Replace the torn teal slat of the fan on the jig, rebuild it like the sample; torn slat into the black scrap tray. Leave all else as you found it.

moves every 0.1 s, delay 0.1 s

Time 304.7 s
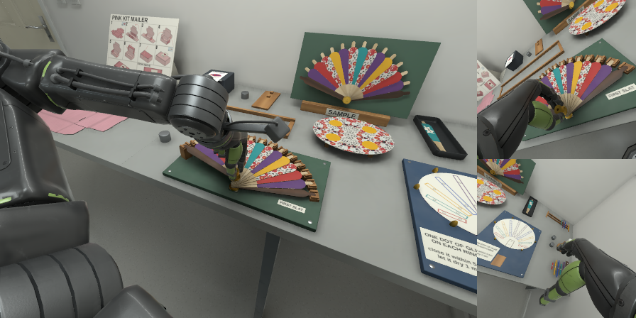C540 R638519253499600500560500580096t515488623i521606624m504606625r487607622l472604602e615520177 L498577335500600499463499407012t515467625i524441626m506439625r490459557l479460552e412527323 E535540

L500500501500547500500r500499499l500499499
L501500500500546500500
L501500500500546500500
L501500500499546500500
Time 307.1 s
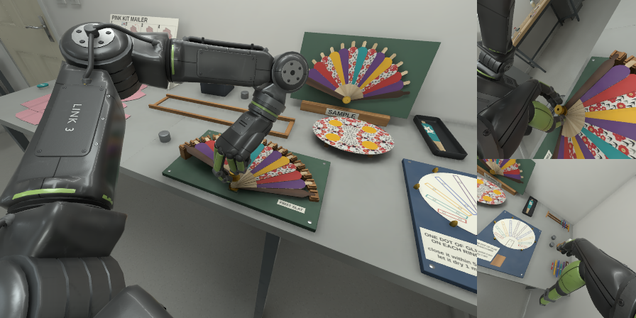C540 R638519253499600500560500580096t515488623i521606624m504606625r487607622l472604602e614520177 L497577334500600500578500563025t515473625i524433626m506433625r490459557l478459552e448520335 E535540

L498499500500445500500t500499500i500501500r500500503l500501503
L499498500500445499500r500500502l500500503
L499499499500445499500l500500502e456522493
L499499499500445500500r500500502
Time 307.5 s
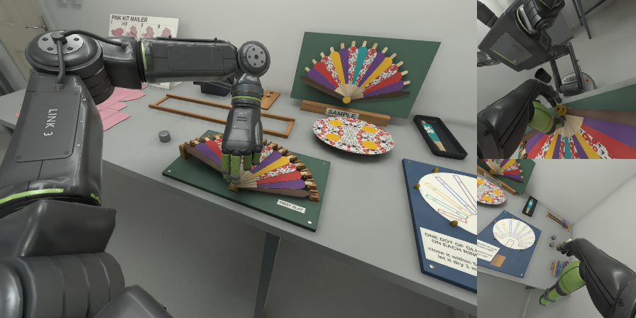C540 R638519253499600500560500580096t515488623i521606624m504606625r487607622l472604602e615520177 L498577334500600501496499600026t515474624i523433625m506432625r490460563l478460557e430526333 E535540

L499499500500445500500r500500502l500500501
L499499500500445499500r500500502l500500501
L499499499500446499500r500500502
L500499499500447500500l501501501
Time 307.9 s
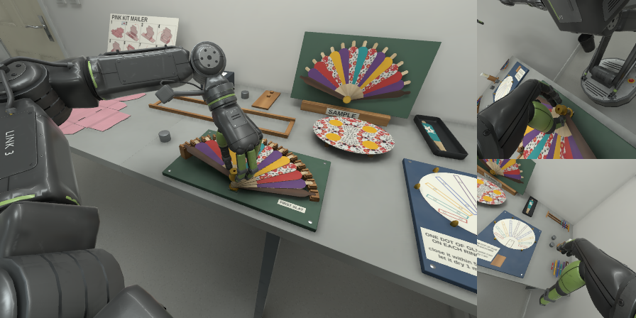C540 R638519253499600500560500580096t515488623i521606624m504606625r487607622l472604602e615519177 L498577335500600501423499564026t516473624i523433625m506432625r490460565l478460558e410535325 E535540

L500499500500449500500l501501501
L500499500500451500500
L500499500500453500500
L500499500500454499500
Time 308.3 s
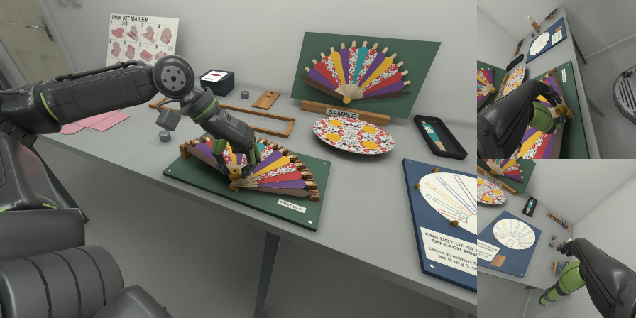C540 R638519253500600500560500580096t515488623i521606624m504606625r487607622l472604602e615519178 L498577335499600501400499502026t516473624i523433625m506432625r491460566l479461559e403540320 E535540

L500499500500454499500
L499499500500454500500
L500499501500453500500
L500499501500452500500
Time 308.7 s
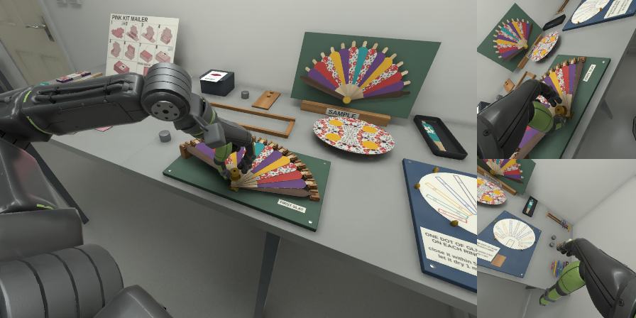C540 R638519253500600500560500580096t515488623i521606624m504606625r487607622l472604602e615519178 L498577335500600500421500438026t516473624i524433625m506432625r491460566l479461560e403539320 E535540

L500499500500450500500
L500499500500447500500e549455518
L500500500499446500500e556453512
L500500500499445500500e558458507
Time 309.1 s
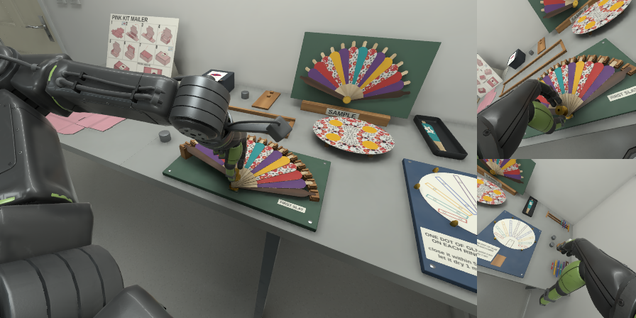C540 R638519253500600500560500580096t515488623i521606624m504606625r487607622l472604602e615519178 L497576335500600500485500401026t516473624i523433625m506432625r491460566l479461560e419524326 E535540

L499499499500444501500
L499499499500444501500e549479503
L499500499500445500500e542479496
L499500500500446500500t499498500i500503500m500503500e533484495
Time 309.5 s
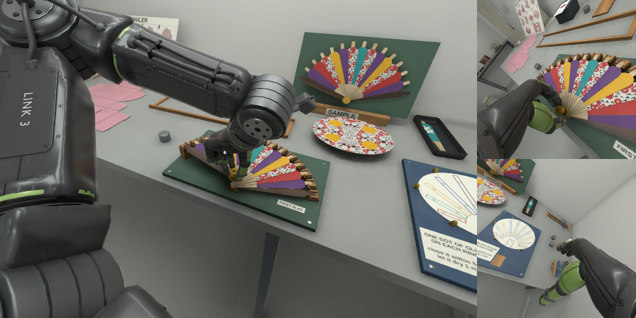C540 R638519253499600500560500580096t515488623i521606624m504606625r487607622l472604602e614520178 L497577335500600500571500429026t516473624i524433625m506432625r491460566l479461560e446507328 E535540

L499499500500460500500t499496500i500505500m500504500
L499499500500479500500e510494498
L499499500500492500500t500496500i500505500m500504500
Lt500496500i500505500m500504500
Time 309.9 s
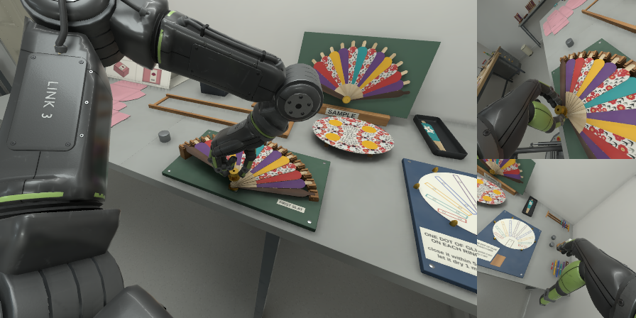C540 R638519253499600500560500580096t515488623i521606624m504606625r487607622l472604602e614519177 L497577335499600500596500471019t515471624i524437625m506436625r491460566l479461560e451505327 E535540

Li500505500m500504500
Lt500501500i500500499m500502500
Lt501495499i500502499
Lt501489497i499504498m500503498r500500497l500500498
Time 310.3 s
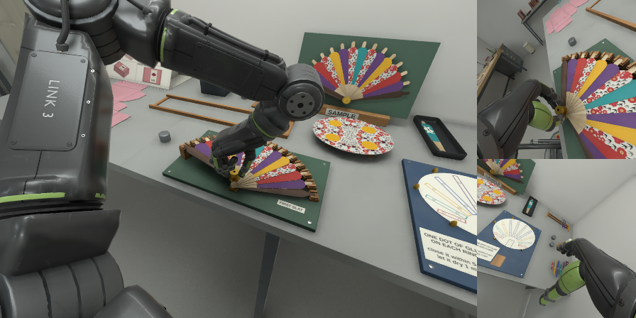C540 R638519253499600500560500580096t515488623i521606624m504606625r487607622l472604602e615520177 L497577335499600500596500472016t515470625i524440625m506439625r491460566l479461560e452505327 E535540

Lt501487496i499506499m500504498
Lt501491497i499505499m500503498l501500497
L498500500500502499500m500504499r500500497l501499497
L498500500500519499500i499506498m500505498
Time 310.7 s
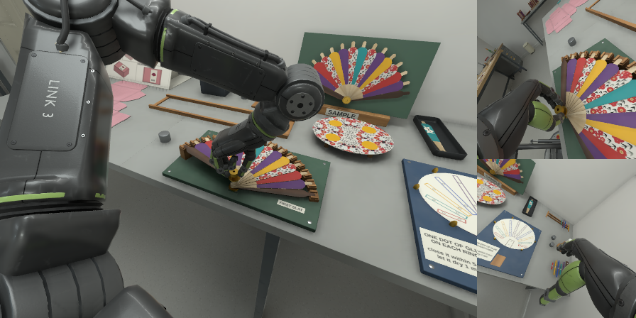C540 R638519253499600500560500580096t515488623i521606624m504606625r487607622l472604602e615520177 L497577335500600500596500472013t515467624i524440626m506439625r491460563l479461557e452505327 E535540

L498500500500540500500t500491497r500500497l500500498
L499500500500552500500r499500497l500500498e471503497
L499500500500555500500t500488497l500500498
L499500500500555500500t501487496i499506498m500505498r500499497l500499498
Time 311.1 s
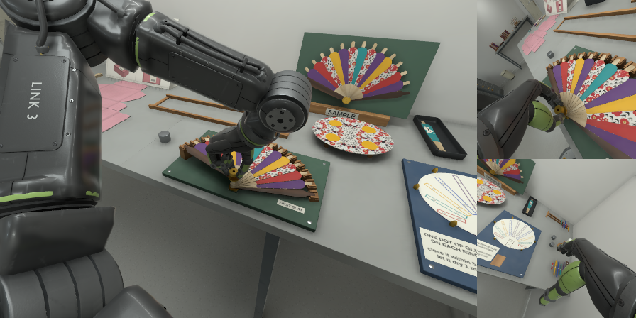C540 R638519253499600500560501580096t515488623i521606624m504606625r487607622l472604602e614520178 L497577335500600500563500422013t515468624i524441625m506439625r490460560l479460554e440507326 E535540

L499500501500555500500t501486496r500499498l500499498
L499500501500554500500r500499498
L499500500500553500500r500499499
L499500500500551500500l500499499
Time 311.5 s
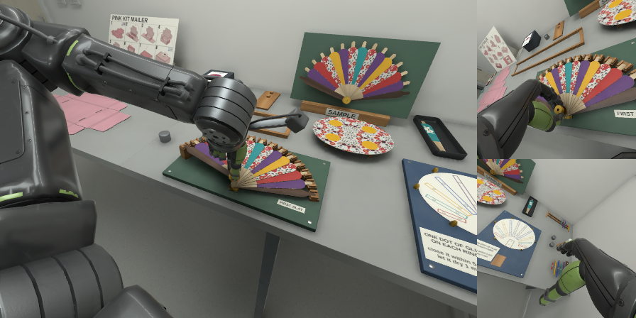C540 R638519253499600500560500580096t515488623i521606624m504606625r487607622l472604602e615520178 L498577335500600500485500401012t515467624i524441625m507439625r490459557l479459552e416523324 E535540

L499500500500550500500
L500500500500548500500m499506498r499499499
L500500500500547500500
L500500500500546500500
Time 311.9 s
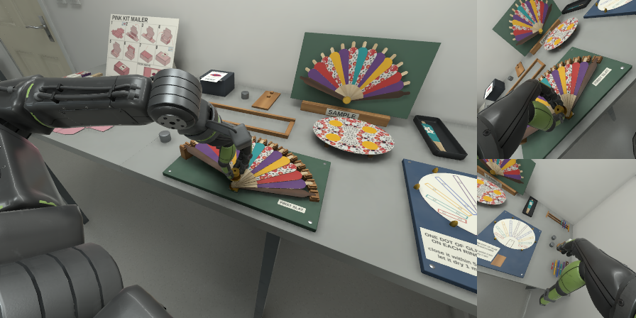C540 R638519253500600500560500580096t515488623i521606624m504606625r487607622l472604602e615520178 L498577335500600500422500437012t515467624i524441625m506439625r490458556l478458551e402540319 E535540

L500500500500546500500
L501500500500547500500
L500500500500548500500
L500500500500551500500
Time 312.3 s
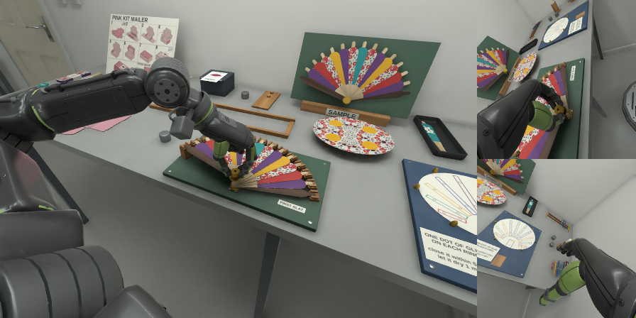C540 R638519253500600500560500580096t515488623i521606624m504606625r487607622l472604602e615520177 L498577335499600500400499493012t515467624i524441625m506440625r490458556l478458551e402542319 E535540

L500501500500553500500
L500501500500555499500
L500500499500556499500
L500500499501556500500
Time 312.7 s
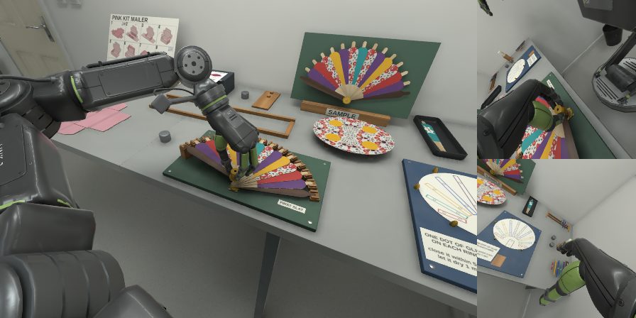C540 R638519253500600500560500580096t515488623i521606624m504606625r487607622l472604602e615520177 L498577335500600500432500573012t515467624i524441625m506439625r490458556l478458551e418535330 E535540

L499500499501556500500
L499500499500556501500e546487516
L499500499501556501500e543485511
L499500499501556500500
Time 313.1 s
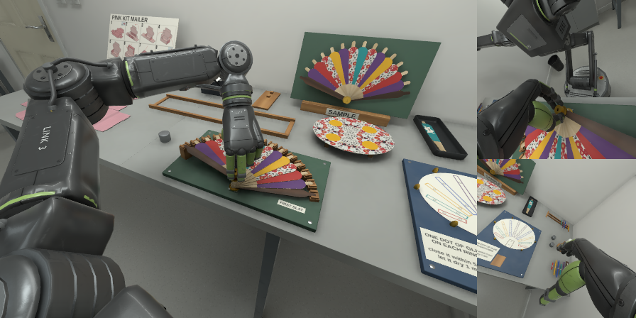C540 R638519253500600500560500580096t515488623i521606624m504606625r487607622l472604602e615520177 L498577334501600500509500600012t515467624i524441625m506439625r490458556l478458551e436531336 E535540

L498500500501555501500e534487504
L498500500501555501500e530471496
L498500500501545501500t500494498i499504499m500503499e522470493
L498500499501527501500t500501500i500501500m500501500
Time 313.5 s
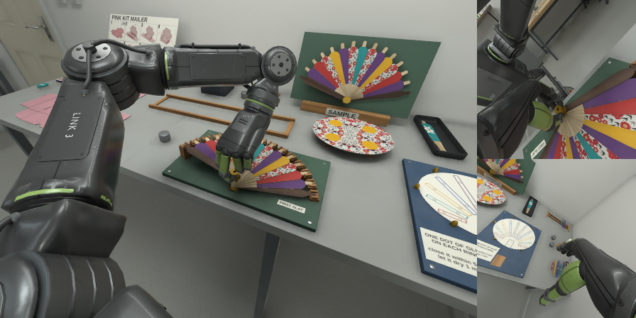C540 R638519253500600500560500580096t515488623i521606624m504606625r487607622l472604602e615519177 L497577334501600499578500562012t515467624i524441625m506439625r490458556l478458551e448522336 E535540

L498500500501512500500t500502500i500498500m500498500e504493497
Lt500504500i500496500m500495500
L499499500500488500500t500504500i500495500m500495500
L499499499500466500500t500503500e489502500
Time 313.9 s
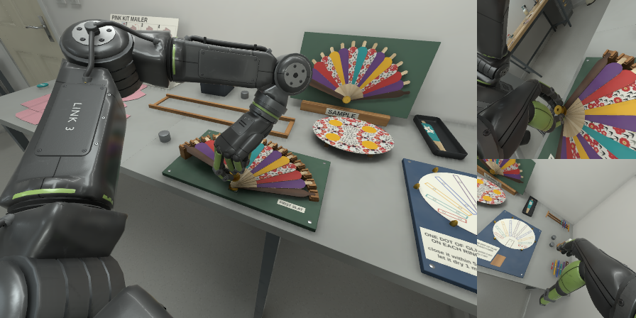C540 R638519253499600500560501580096t515488623i521606624m504606625r487607622l472604602e615519177 L497577334500600500587500550019t515471624i524438625m506436625r490458556l478458551e449520335 E535540

L499499500500450500500i500496500m500498500r500500503l501502502
L499499501500445499500r500501504l501503503e472504496
L499500500500445499500r500502508l500502505
L499499499500445500500m501499500r500501506e459518495
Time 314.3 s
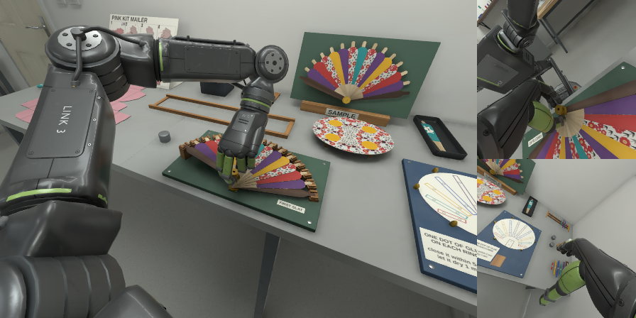C540 R638519253499600500560501580096t515488623i521606624m504606625r487607622l472604602e614520177 L497577335500600500531500595024t515473624i524434625m506434625r490459559l479461553e438522334 E535540

L499499499500445500500l500500502
L499499501500445500500r500500502l501500502
L499499500500445500500r500500502
L499499499500445500500l501500502e455524480
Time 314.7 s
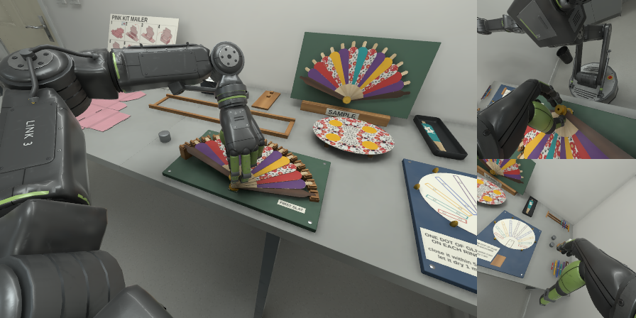C540 R638519253499600500560500580096t515488623i521606624m504606625r487607622l472604602e615520177 L498577335500600500450500587025t515473624i524433625m507433625r490460565l478461557e418531329 E535540

L499499499501446500500l500500502
L500498500501448500500
L500498500500450499500
L500499499500452499500
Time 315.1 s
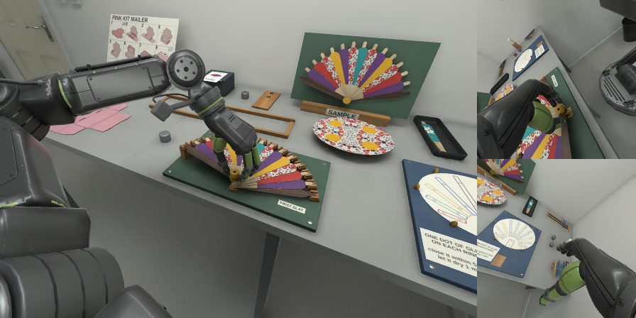C540 R638519253500600500560500580096t515488623i521606624m504606625r487607622l472604602e615520177 L498577335499600501406499533025t515473624i524433625m507433625r490460566l478461559e407538323 E535540

L500499499500453500500
L500499500500454500500
L500499501500454499500
L500499501500453499500e511482507
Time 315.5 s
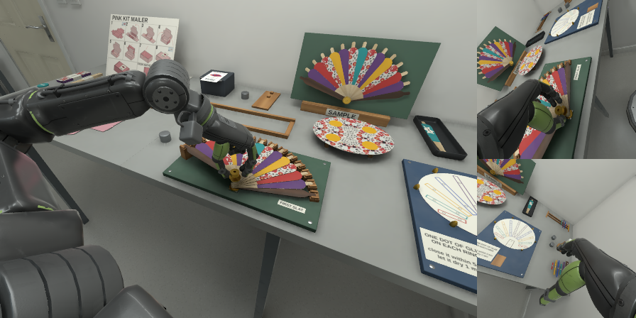C540 R638519253500600500560500580096t515488623i521606624m504606625r487607622l472604602e615520177 L498577335499600501410500456025t515473624i524433625m507433625r490460566l478461559e402541319 E535540

L499499501500452500500
L500499501500451500500
L500500500500450500500
L500500500499448500500
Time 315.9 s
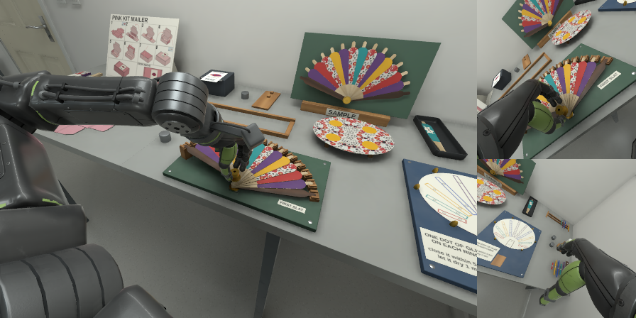C540 R638519253500600500560500580096t515488623i521606624m504606625r487607622l472604602e615520177 L498577335500600500462500407025t515473624i524433625m507433625r490460566l478461559e415527325 E535540

L500499500499446500500e557456511
L500499500500444501500
L499499499500444501500e554472504
L499500498499445500500e547479500
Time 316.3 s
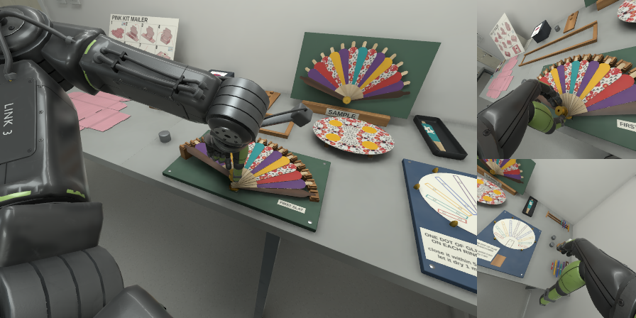C540 R638519253500600500560500580096t515488623i521606624m504606625r487607622l472604602e615520178 L497577335500600500542500409025t515473624i524433625m507433625r490460566l478461559e438512329 E535540

L499500499500445500500e540480496
L499499500500449500500t500496500i500505500m500504500
L499499500500466500500e518493497
L499500500500484500500i500505500m500504500
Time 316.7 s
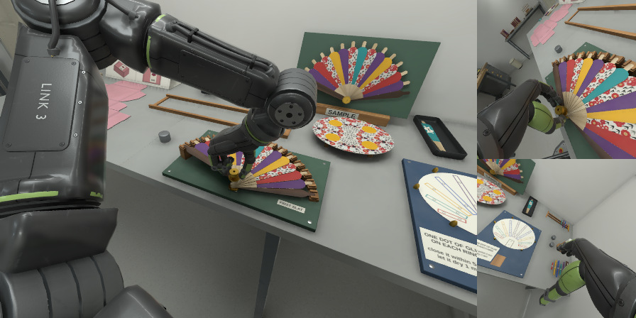C540 R638519253499600500560500580096t515488623i521606624m504606625r487607622l472604602e614520177 L497577335500600500593500464022t515472624i524435625m507435625r490460566l478461559e451506327 E535540

L499499500500494500500t500497500i499505500m500504500
Lt500497500i500505500m500504500
Lt500501500i500505500m500505500
Lt500499500i500501500m499500500
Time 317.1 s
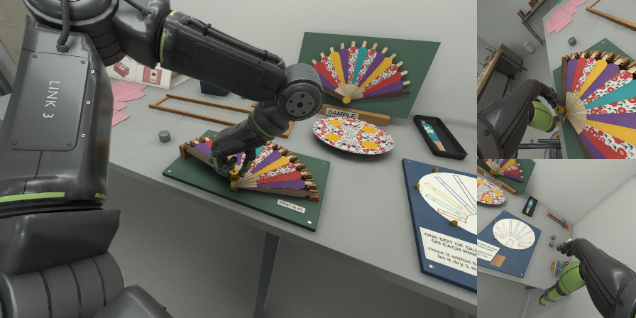C540 R638519253499600500560500580096t515488623i521606624m504606625r487607622l472604602e615520177 L497577335499600500596500473015t515470624i524440626m507439625r490460566l478461559e452505327 E535540

Lt500493498i499503499m499502499r500500499l501500499
Lt501486496i499504498m499503498r500500497l501500497
Lt501485495i498506497m500505497
Lt501486496i498508497m500506497r500500497
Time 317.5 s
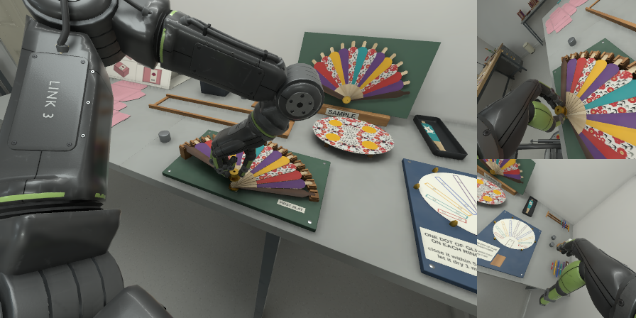C540 R638519253499600500560500580096t515488623i521606624m504606625r487607622l472604602e615520177 L497577335500600500596500472014t515469624i524441626m506439625r490460565l479461558e452505327 E535540

L499499499500506500500r500500497l501499498
L499500500500526499500l501499498e489497497
L498500500500546499500r500500497l501499498
L498499500500555500500r500500497l500500498
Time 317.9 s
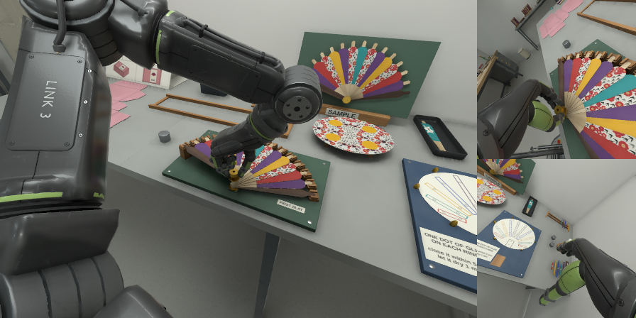C540 R638519253499600500560501580096t515488623i521606624m504606625r487607622l472604602e614520177 L497577335500600500585500448012t515468624i523441625m506439624r490460561l479460555e446505326 E535540

L498500500500557500500
L499500501500556500500m500506498r500499497l500500498e449520496
L499500500500556500500
L499500500500555500500e442547495
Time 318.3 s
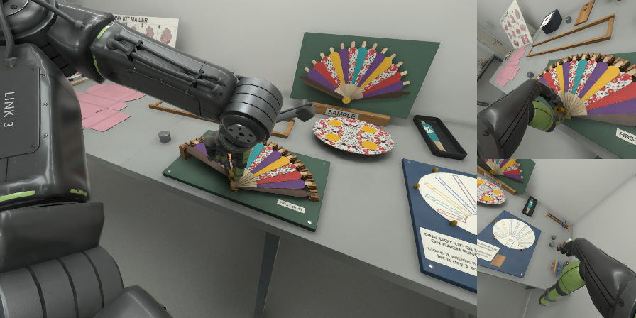C540 R638519253499600500560500580096t515488623i521606624m504606625r487607622l472604602e615520178 L498577335500600500517500401012t515468624i523441625m506440625r490460558l479460553e425514325 E535540

L499500501500552500500r500499499l500499499
L499500501500550500500
L500500500500548500500
L500500500500547500500r499499499l500499499
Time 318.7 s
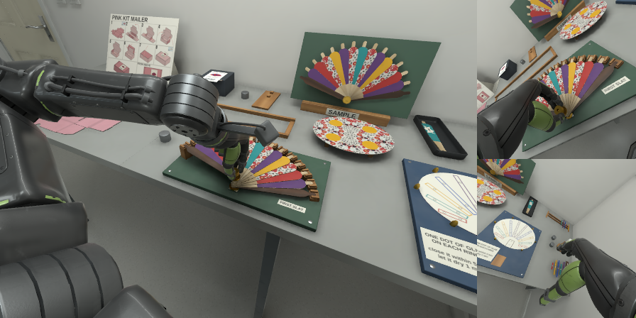C540 R638519253500600500560500580096t515488623i521606624m504606625r487607622l472604602e615519178 L498577335499600500442500418012t515468624i523441625m506440625r490458557l478459551e406535321 E535540

L500500500500546500500
L500500500500546500500
L500500500499546500500
L500500500499547500500
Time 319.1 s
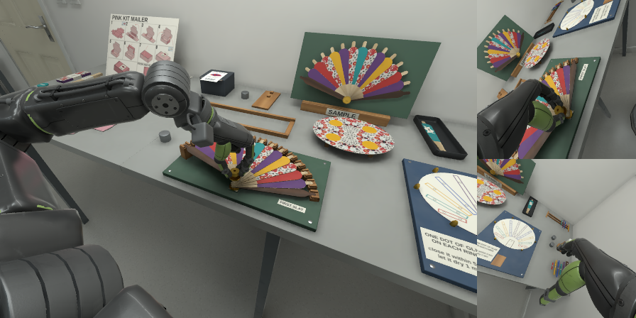C540 R638519253500600500560500580096t515488623i521606624m504606625r487607622l472604602e615520178 L498577335499600500403499474012t515468624i523441625m506440625r490458556l478458551e402542319 E535540

L500500500500549500500e516496514
L500500500500552500500
L500501500500555499500
L500500500500557499500
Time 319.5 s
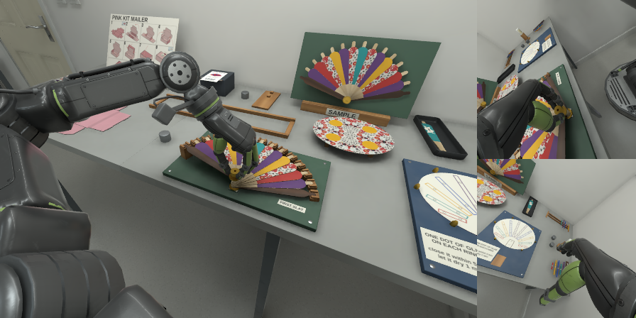C540 R638519253500600500560500580096t515488623i521606624m504606625r487607622l472604602e615520178 L498577335499600500412499547012t516468624i523441625m506440625r490458556l478458551e411539326 E535540

L500500499500558500500
L500500499501558500500e546487522
L500500499501547500500t498487496r500499500
L499500499500528501500
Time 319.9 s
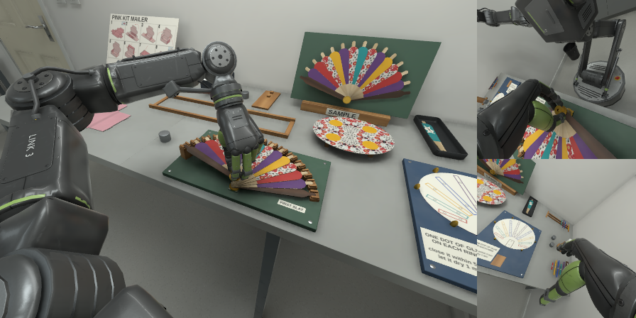C540 R638519253500600500560500580096t515488623i521606624m504606625r487607622l472604602e615519177 L498577334501600500477500597013t519469624i523441626m506442624r490458556l478458551e428535335 E535540

L498500499500512501500t494486496m500502499
hold
L499500500501501500500
hold
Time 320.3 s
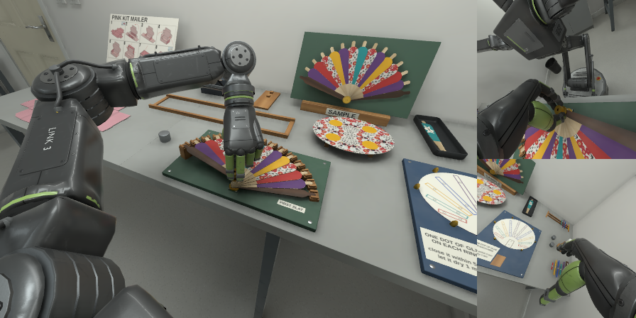C540 R638519253500600500560500580096t515488623i521606624m504606625r487607622l472604602e615519177 L498577334501600500493500600012t516468624i524441626m506441624r490457556l478458551e431534336 E535540

hold
hold
Lt499494498i499505498m500502499
Lt501500500i500501500m500501500
Lt500502500i500498500m500498500
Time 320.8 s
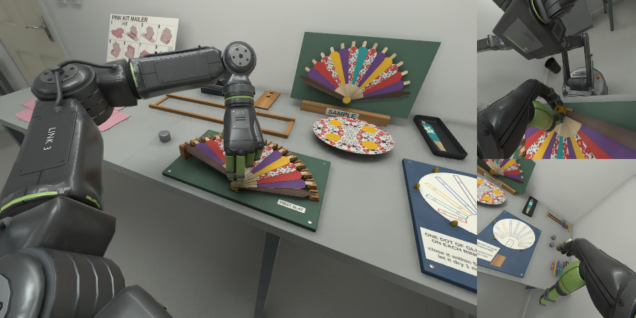C540 R638519253499600500560500580096t515488623i521606624m504606625r487607622l472604602e615520177 L498577334501600500494500600012t516468624i524440626m506441624r490457556l478458551e431534336 E535540

Lt500504500i500496500m500495500
Lt499508500i500490500m500491501r500501502l500501501
Li500490499m500491500r500500504l501502505
Lt499504500i500494500m500494501r500501504l500501504
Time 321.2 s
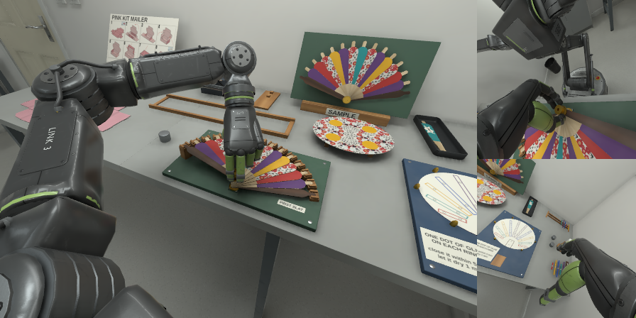C540 R638519253499600500560500580096t515488623i521606624m504606625r487607622l472604602e615519177 L498577335501600500494500600025t516474624i524433626m506435625r490458557l478459551e431534336 E535540

Li500499500r501503504l501502504
L499497499500497500500t500502500i500499500m501498500r500502504l500501504
L499493499500491500500r500501504l501501504
L499491500500482500500i500499500r500499503l500499503
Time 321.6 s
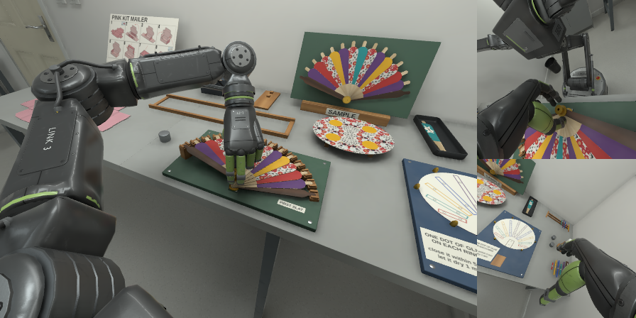C540 R638519253499600500560500580096t515488623i521606624m504606625r487607622l472604602e615519177 L498577334500600500490500600032t515477624i524429625m506430625r490460563l478461557e429534335 E535540

L499494500500473500500m500499500r500500502l501500502
L499497499500468500500r500500502e475503489
L500497499500466500500
L500497500500470500500
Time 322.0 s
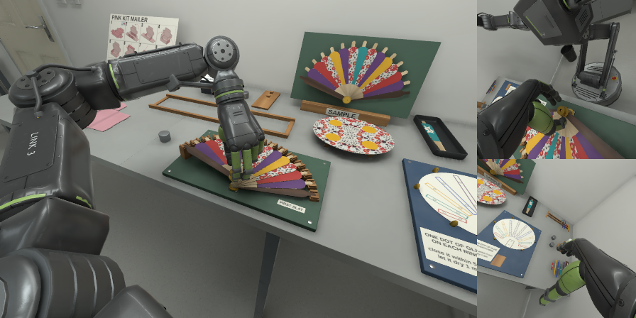C540 R638519253499600500560500580096t515488623i521606624m504606625r487607622l472604602e615520177 L498575334500600500451499587034t515478624i524429626m507429625r490460566l479461560e420536331 E535540

L499498500500476499500
L500499499500484499500
L500499499500493500500
hold
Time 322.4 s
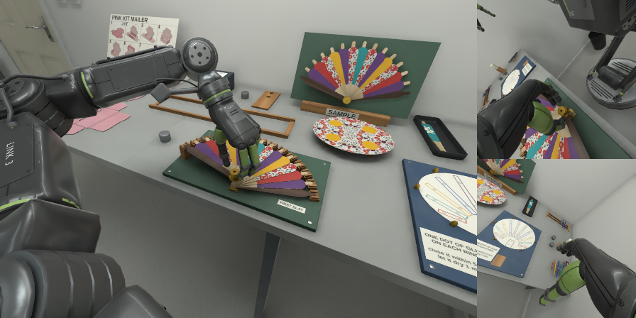C540 R638519253500600500560500580096t515488623i521606624m504606625r487607622l472604602e615520177 L498574334500600500426500567034t515478624i524429626m506429625r490460566l479461560e414538328 E535540

hold
hold
Lt500503501i499495501m499504498
Lt500514502i497484502m499516487
Lt500525501i496474501m499526469
